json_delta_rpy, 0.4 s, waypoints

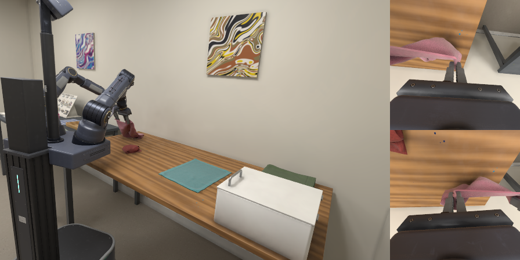R 621 0 174, 35 -8 -93, 22 98 0, 7. L 692 154 176, 41 -13 -90, 29 96 -1, 5. Base. Camera -842 -1019 550, 93 28 -23, 30 -95 8

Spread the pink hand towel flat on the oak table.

{"right": {"position": {"x": -0.8, "y": -4.9, "z": 62.8}, "rotation": {"roll": -0.2, "pitch": -0.9, "yaw": 0.8}, "grip": 0.05}, "left": {"position": {"x": -12.3, "y": -0.2, "z": 64.5}, "rotation": {"roll": 0.3, "pitch": -0.2, "yaw": 1.7}}, "base": {"forward": 0.0, "left": 0.1, "turn_left": 0.0}}
